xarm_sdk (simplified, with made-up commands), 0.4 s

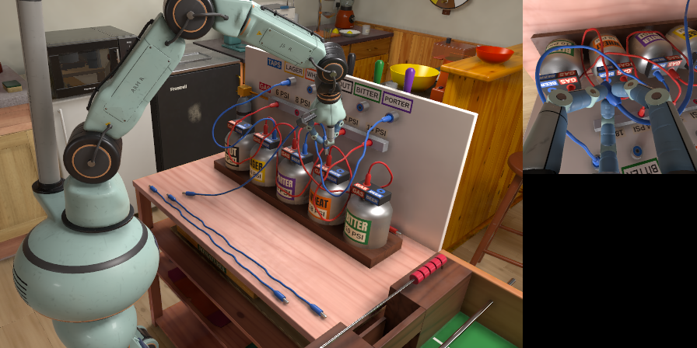R 560 -187 345, 28 20 -94, 49 81 32, 10, tips 0 -12 144, 13 4 145, -13 4 145. Base. Camera -305 -945 844, 57 67 -47, 78 -63 3
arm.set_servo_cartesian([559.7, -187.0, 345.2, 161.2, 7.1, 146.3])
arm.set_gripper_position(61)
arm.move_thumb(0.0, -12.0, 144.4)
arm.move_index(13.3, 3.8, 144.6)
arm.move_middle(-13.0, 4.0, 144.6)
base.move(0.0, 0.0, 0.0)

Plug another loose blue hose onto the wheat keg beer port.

arm.set_servo_cartesian([634.7, -172.8, 303.4, 145.9, 2.4, 138.2])
arm.set_gripper_position(0)
arm.move_thumb(0.0, -4.5, 140.8)
arm.move_index(-4.7, -1.4, 134.5)
arm.move_middle(5.0, -2.1, 134.5)
base.move(0.1, 0.0, 0.0)
